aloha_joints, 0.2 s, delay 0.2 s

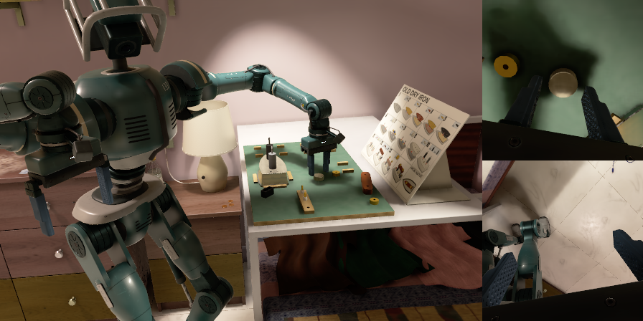R joints 10 107 10 123 -65 97 -145, 307 -370 275, 0 0 -100, 0 -100 0, 110. L joints 71 80 -84 101 -96 78 -10, 397 443 47, 0 0 -100, -52 -85 0, 47. Torso joints 388. Base. Camera 901 -714 603, -53 76 -38, 83 56 -6
[1.234, 1.404, -1.472, 1.770, -1.673, 1.355, -0.175, 0.42, 0.170, 1.860, 0.180, 2.153, -1.135, 1.697, -2.530, 1.00, 0.388, 0.000, 0.000, 0.000]

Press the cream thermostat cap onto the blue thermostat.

[1.202, 1.390, -1.486, 1.754, -1.690, 1.311, -0.164, 0.42, 0.171, 1.859, 0.180, 2.154, -1.136, 1.697, -2.530, 1.00, 0.388, 0.000, 0.000, 0.000]
